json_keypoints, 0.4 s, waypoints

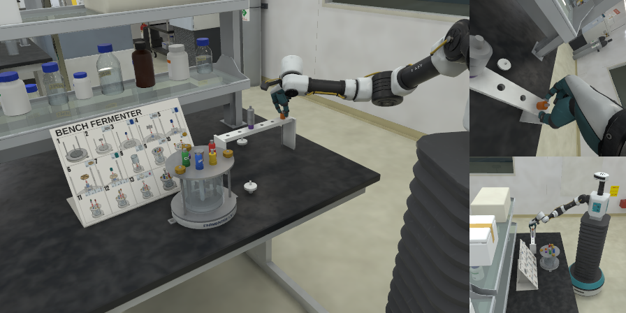R 377 -654 157, -22 -7 -97, 34 -94 0, 19, tips 15 23 124, 15 70 126, 6 44 74, -10 40 66, -21 39 60. Base. Camera 649 739 710, -5 -88 -46, -100 8 -4
{"arm": {"points": [403.0, -644.8, 274.0, 370.5, -635.6, 157.2, 383.6, -671.9, 157.1], "thumb": [14.9, 23.3, 124.2], "index": [15.4, 70.2, 125.8], "middle": [6.1, 43.6, 74.1], "ring": [-9.9, 40.3, 65.9], "little": [-21.4, 38.8, 59.6]}, "base": [0.0, 0.0, 0.000]}

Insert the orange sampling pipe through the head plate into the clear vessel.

{"arm": {"points": [403.3, -644.6, 265.1, 370.9, -635.4, 148.3, 384.0, -671.7, 148.2], "thumb": [14.9, 23.1, 124.2], "index": [15.4, 70.3, 125.7], "middle": [6.1, 43.7, 74.4], "ring": [-9.9, 40.2, 65.9], "little": [-20.8, 39.0, 59.1]}}
